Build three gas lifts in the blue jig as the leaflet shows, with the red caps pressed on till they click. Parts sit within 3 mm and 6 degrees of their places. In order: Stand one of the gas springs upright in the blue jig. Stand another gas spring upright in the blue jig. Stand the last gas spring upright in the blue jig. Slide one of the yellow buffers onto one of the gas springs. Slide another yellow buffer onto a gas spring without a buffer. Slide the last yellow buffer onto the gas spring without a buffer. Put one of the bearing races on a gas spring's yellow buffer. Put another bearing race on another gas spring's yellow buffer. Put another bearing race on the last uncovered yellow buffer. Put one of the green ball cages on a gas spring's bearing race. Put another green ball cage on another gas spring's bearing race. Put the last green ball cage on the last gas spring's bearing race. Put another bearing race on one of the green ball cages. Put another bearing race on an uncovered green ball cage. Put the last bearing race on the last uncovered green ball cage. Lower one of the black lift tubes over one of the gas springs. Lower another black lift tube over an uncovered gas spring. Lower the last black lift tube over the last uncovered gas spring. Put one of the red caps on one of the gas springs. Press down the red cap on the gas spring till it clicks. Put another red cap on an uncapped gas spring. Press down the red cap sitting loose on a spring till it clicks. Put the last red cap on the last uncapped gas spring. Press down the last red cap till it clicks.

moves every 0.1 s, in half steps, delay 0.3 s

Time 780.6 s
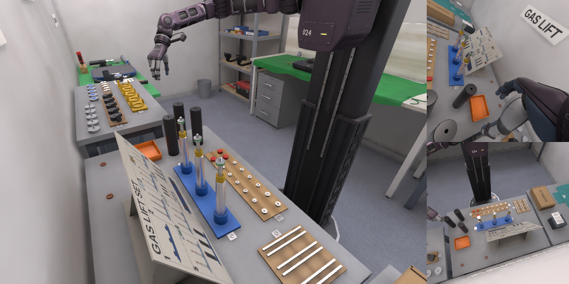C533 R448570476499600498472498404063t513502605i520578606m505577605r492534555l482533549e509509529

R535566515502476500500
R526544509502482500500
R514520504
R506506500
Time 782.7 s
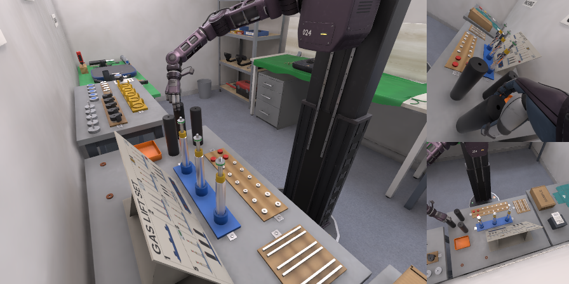C533 R456602481500600500498500400052t513505605i520570606m505568605r492534556l482533550e507523522

Rt500503500i500495500
Ri500499499
Rt500499500i499498500m500499500
Rt500508499i499494499m500495499r500500499l500500499
Rt501517498i499489499m500491498r500500497l501500498
Rt501523497i499488498m500489498
Rt501521497i499488498m500490498l501501498
Rt501524496i498485497m500488497r500500498l501500498
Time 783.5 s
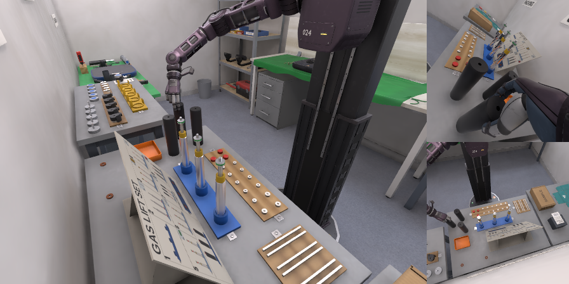C533 R456602481500600500498500400045t513508605i520565605m505566605r492534555l482533550e507523522

R502492498r500500498
R504480496r500500498l500500498
R504460490r500500498l500500498
R505440484
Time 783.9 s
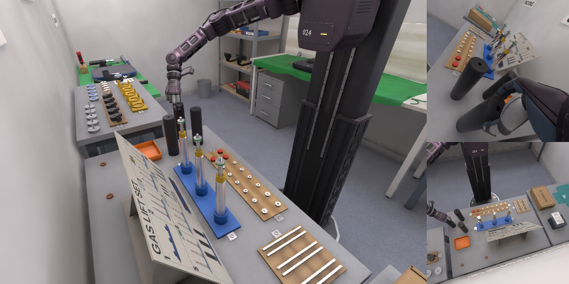C533 R456602481500600500498500400043t513509605i520564605m506565605r492534552l483533547e507523522

R507418476t502524496i499486497r500500498l500500498e499454520
R509402466500498500500
R511392458
R514390452500498500500m499489497r500501499l500501499
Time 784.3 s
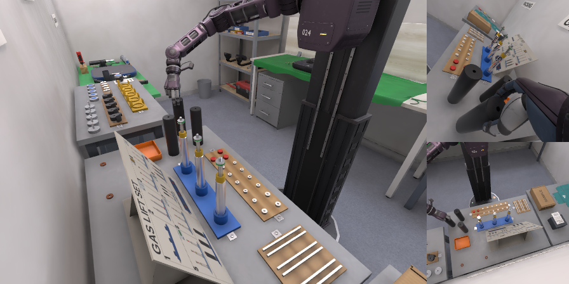C533 R457589478500600500498500400043t513508605i520563605m506565605r492533549l482533544e508516526

R514388448
R514390444
R514396438498498500500
R516402429r500501499l500501500
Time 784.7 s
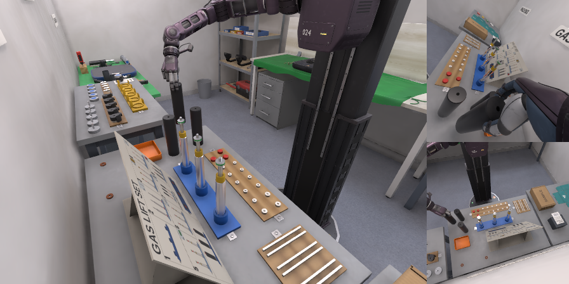C533 R459567468500600500499500400043t513509605i521563605m505565605r492534548l482534543e508508529

R519410419500498500500e477470471
R519420411e469472459
R521434403500498500500e470474449
R524446397e468480443
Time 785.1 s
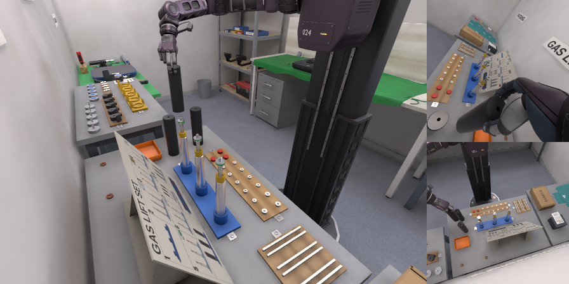C533 R461551456500600500500500400043t513508605i521563605m505564605r492535548l482535543e506503525

R524458393500498500500e468482435
R524468393500498500500e470480429
R524476399
R521480413
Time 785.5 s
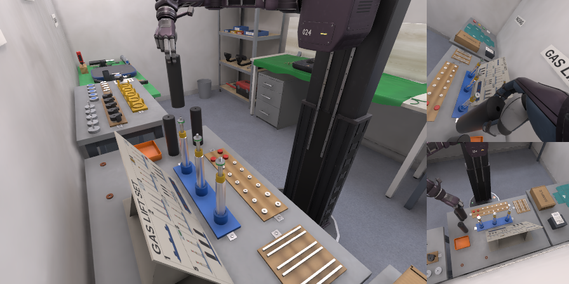C533 R465540436500600501502501400043t513508605i521563606m505564605r492535547l482535543e499498513

R518484431498498500500
R514488450
R509492472
R506494486
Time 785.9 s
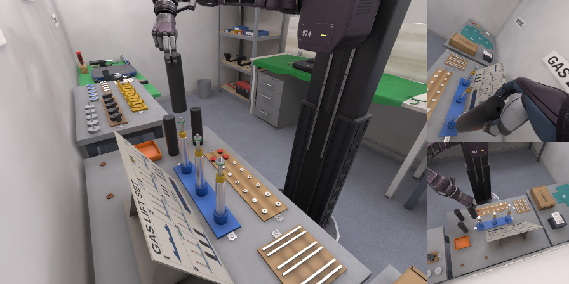C533 R469537416501600500503500400043t513509605i521563605m505564605r492535547l482535543e495495500

R504494494
hold
Rt503524496i498486497r499501499
hold
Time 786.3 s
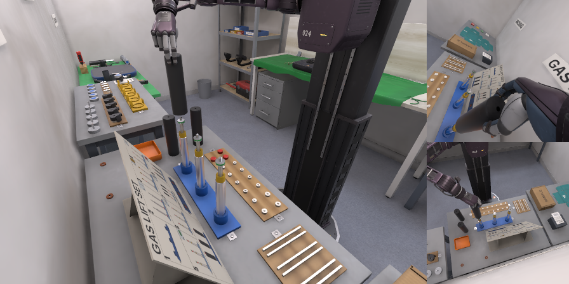C533 R469536413501600500503500400043t513509605i521563605m505564605r492535547l482535543e494495497

hold
hold
R506496500
hold
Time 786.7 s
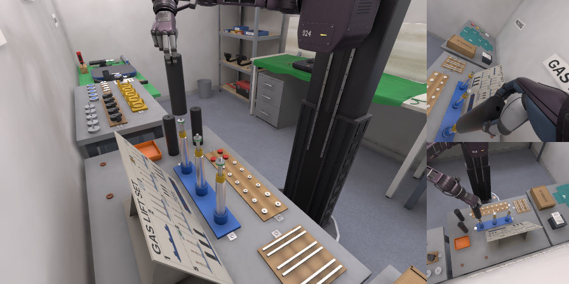C533 R469536413501600500503500400043t514508605i520563605m505564605r491536547l482535543e494495497

hold
hold
R508512500502500502500
R510528502
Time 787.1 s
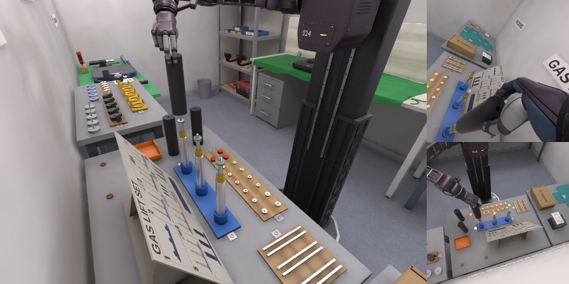C533 R470536413500600500503500400043t514508605i520563605m505564605r491536547l482535543e494495497

R508536502t500524496
R504536500
R504536498
R504540498e500512500
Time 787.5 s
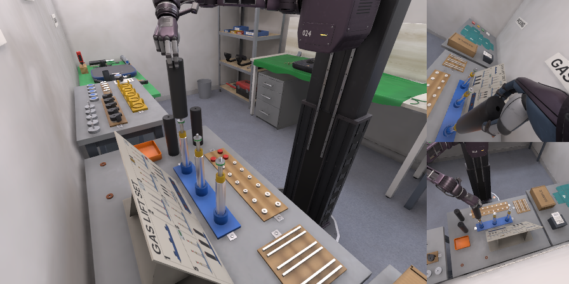C533 R470542414500600501503501400043t514508605i520563605m505564605r491536547l482535543e494497497

R504548500
R504550500
R504546500
R504540500
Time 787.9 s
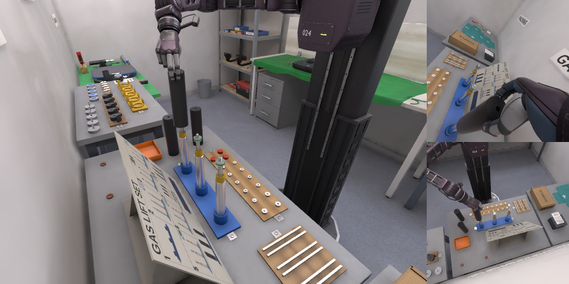C533 R470552414500600501503501400043t513508605i520563605m505564605r491536547l482535543e494501497

R504540500
R504544498
R504560498
R504576498e500534486
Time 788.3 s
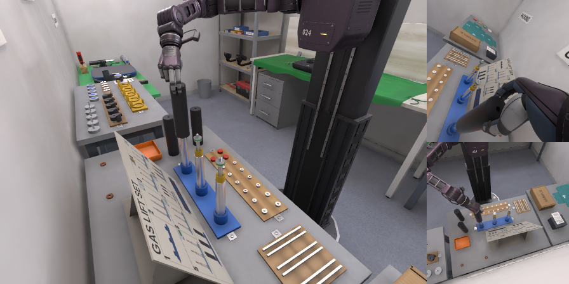C533 R470561414500600501503501400043t513508605i520563605m505564605r491536547l482535543e494505497

R504582500e502540486
R502576500e504538488
R504560500e504532490
R504540500e502522490
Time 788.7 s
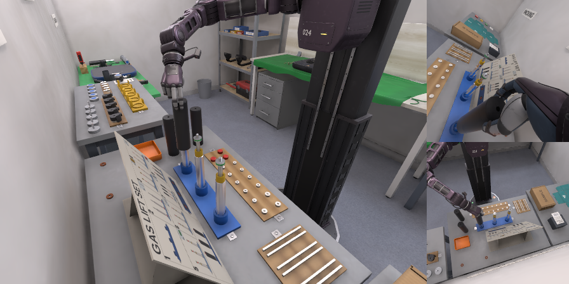C533 R470575414500600501503501400043t513508605i520563605m505564605r491536547l482535543e494513494

R504526500
R504520500t501519497i498489498m500492498
R504512498t500506500i499496500m500497500
Rt500499500i500501500m500501500
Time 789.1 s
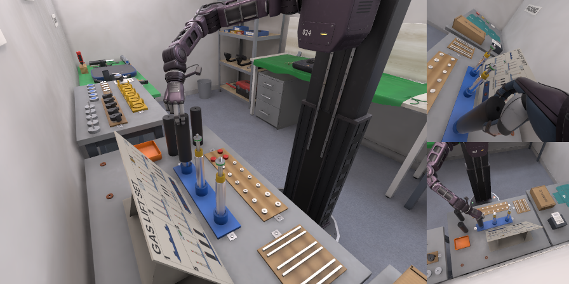C533 R470586414500600501503501400043t513508605i520563605m505564605r491536547l482535543e495518492

Rt500497500i501503500m500503500
Rt500495500i501505500m500505500
Rt500490499i500515499m500514499r500499504l500500501
Rt500494500i500512500m500512500r500499503l500498505
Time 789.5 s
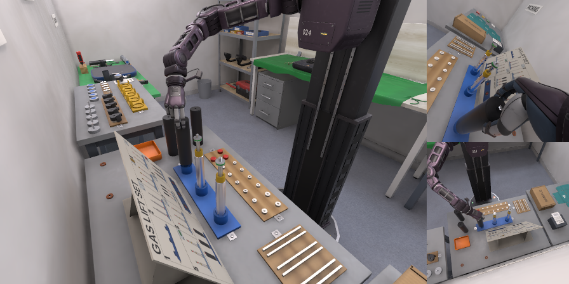C533 R470587413500600500503500400047t513506605i520565606m505566606r491536547l482535543e495519492

R502500500t500498500m500507500r500498506l500499503
R502500500t500502500i499501500r500500503
R502496500r500500503l501499502
R504478500r500500502l501499503
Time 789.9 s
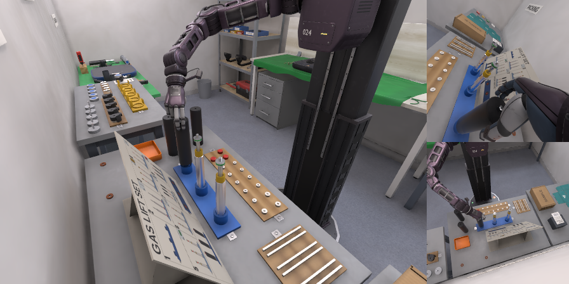C533 R470587414500600501503501400067t513499605i521578606m505578605r491534552l481534547e495519492

R502454500
R500428508r500500502
R493414518r500500501l500500501
R481432541500502500500e501464538
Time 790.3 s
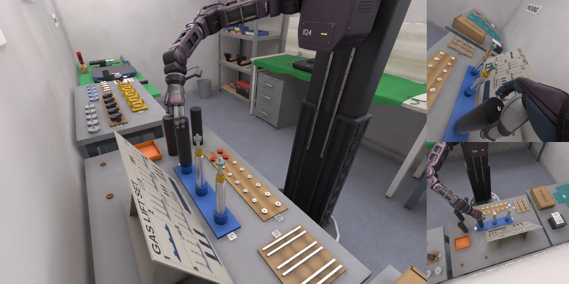C533 R470583414500600501503501400064t513501604i520577606m505578606r491534554l482533549e495517493

R470464561e506476544
R463508575500504500500e511504542
R461538579e513524536
R461558581e515534531
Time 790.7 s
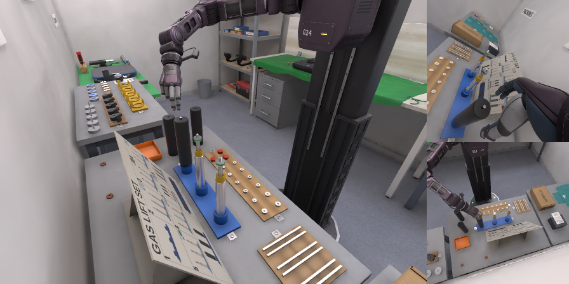C533 R466570421499600501502501400064t513501604i519577606m505578606r491534555l482533550e495510500

R461562577500502500500e513536520
R464562571500504500500e514536514
R468558563e510532506
R476542547e506524500
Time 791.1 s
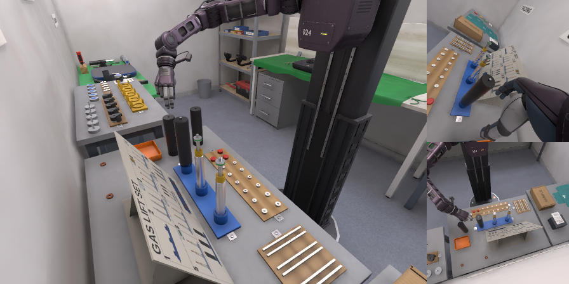C533 R457582439500600500500500400064t513501604i519577606m505578606r491534555l482533550e498516507

R485526531e504516498
R496512514e504510500
R502506504e498502498
Re500498500
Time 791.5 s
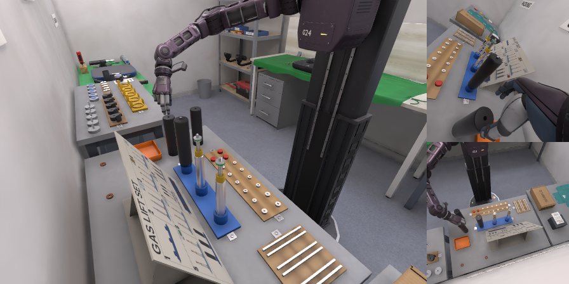C533 R452590448500600500499500400064t513501604i519577606m505578606r491534555l482533550e499521507

hold
hold
hold
R500514498500502500500
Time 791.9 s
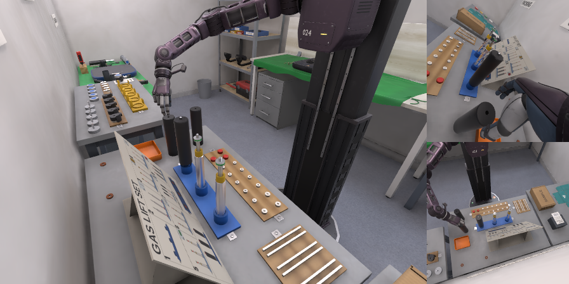C533 R452590449500600500499500400064t513501604i519577606m505578606r491534555l482533550e499521507

R500530496
R500540496
R500542496
R500536498
R504526498t500505500i500496500m500495500
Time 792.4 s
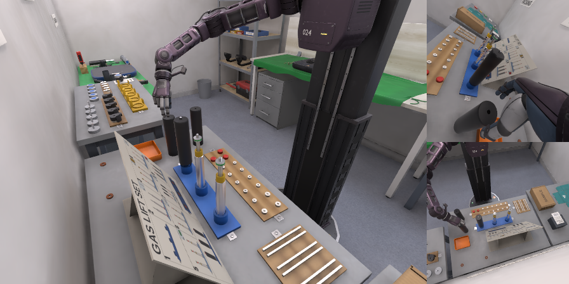C533 R452596448500600500498500400064t513501604i519577606m505578606r491534555l482533550e500524505

R504512500
R502504498t500505500i500496500m500495500
R502500498t500505500i500496500m500495500
Rt500505500i500496500m500495500
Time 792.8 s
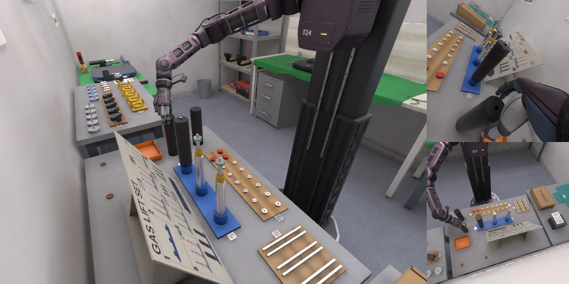C533 R452601448500600500498500400060t513503604i519575606m505576606r491534555l482533550e500528502

Ri500496500m500495500
Rt500504500i500496500m500495500
Rt500499500i500495500m500495500
Ri500495500m500500499
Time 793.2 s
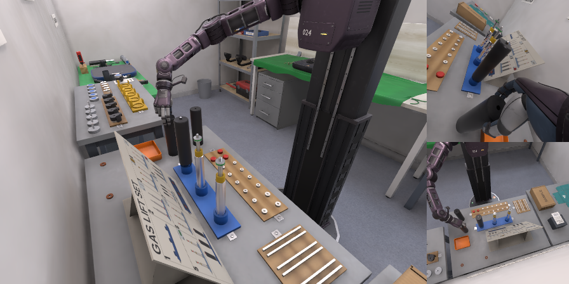C533 R451602448500600500498500400048t513509604i519570605m505569606r491534555l482533550e500528502

Rt500501500i501500500m500499499
Rt500512500i500498500m500496499l501500499
Rt501521497i500494499m500491498r500500498l501500498
Rt501524495i499489498m500488497
Rm500487497r500500498l501500498
Rt501523495i499488498m500486497r500500498l501500498
